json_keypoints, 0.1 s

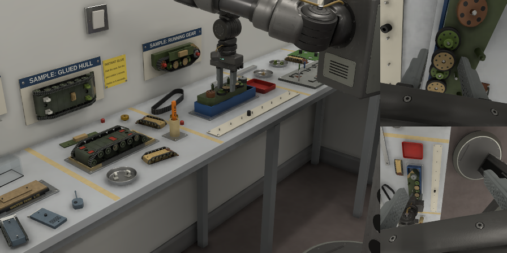R 457 -77 507, 0 0 -100, -79 -61 0, 110. L 483 261 86, 0 0 -100, 95 32 0, 44. Base. Camera -904 1157 694, 80 -43 -42, -48 -88 -2
{"right": {"points": [456.5, -77.0, 626.9, 508.2, -37.3, 507.0, 405.4, -116.9, 506.8]}, "left": {"points": [482.6, 261.4, 205.5, 513.2, 271.9, 85.5, 452.2, 251.0, 85.5]}, "base": [0.0, 0.0, 0.000]}

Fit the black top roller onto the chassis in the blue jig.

{"right": {"points": [456.4, -76.9, 627.0, 508.2, -37.3, 507.1, 405.4, -116.8, 506.9]}, "left": {"points": [480.3, 260.8, 221.5, 511.6, 268.8, 101.5, 449.2, 252.9, 101.5]}}
